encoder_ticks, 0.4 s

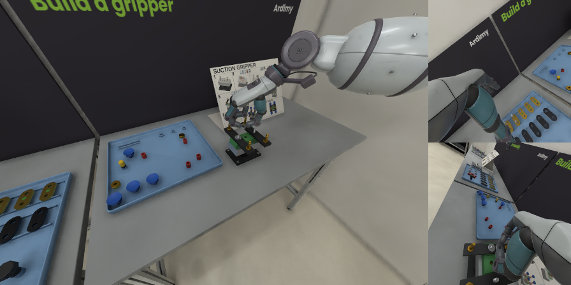R joints 148 69 -109 118 118 -56 -30, 614 -225 146, 1 1 -100, 30 95 1, 7, tips 24 38 133, 27 75 135, 9 55 81. L joints 44 82 37 115 88 -104 21, 505 547 357, 0 0 -100, -100 0 0, 119, tips 21 14 152, 30 -130 154, 6 -130 154. Torso joints 363. Base. Head -15 42. Camera 238 -22 440, 72 -19 -67, -26 -97 0
3727,2832,803,3392,3385,1411,1703,7,24,38,133,27,75,135,9,55,81,2551,2977,2471,3362,3052,866,2286,119,21,14,152,30,-130,154,6,-130,154,363,0,0,2048,1879,2523

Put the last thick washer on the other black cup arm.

3719,2886,806,3367,3365,1392,1702,0,24,40,132,27,72,134,9,55,81,2550,2977,2471,3362,3051,866,2286,119,21,14,152,30,-130,154,6,-130,154,364,0,0,2048,1880,2522
